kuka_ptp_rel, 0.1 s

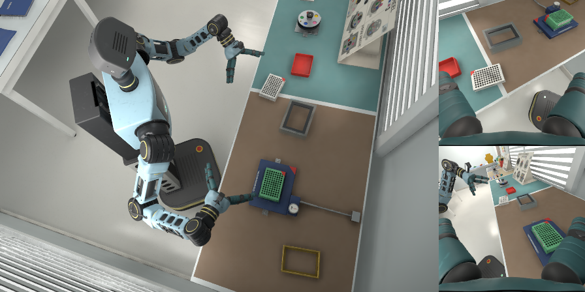R joints -39 19 77 129 122 -91 46, 270 -390 249, 71 63 -31, 60 -77 -20, 112, tips 19 -94 114, 19 93 114, -19 93 114, -19 -93 114. L joints 28 20 -17 115 -120 90 -114, 496 61 188, 30 -67 -68, -91 -41 1, 112, tips 19 95 113, 19 -95 113, -19 -92 115, -19 93 114. Torso joints 728. Base. Camera 263 -648 1218, 1 38 -93, 94 -32 -12

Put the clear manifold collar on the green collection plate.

R: PTP_REL {A1 0.05, A2 -0.09, A3 -0.32, A4 0.24, A5 -0.24, A6 0.25, A7 0.03}
R: SET_thumb({thumb_x 0.0, thumb_y 11.1, thumb_z 7.1})
R: SET_index({index_x 0.0, index_y -11.6, index_z 7.6})
R: SET_middle({middle_x 0.0, middle_y -11.6, middle_z 7.6})
R: SET_ring({ring_x 0.0, ring_y 11.6, ring_z 7.6})
L: PTP_REL {A1 -0.18, A2 0.20, A3 0.24, A4 0.30, A5 0.20, A6 0.13, A7 0.02}
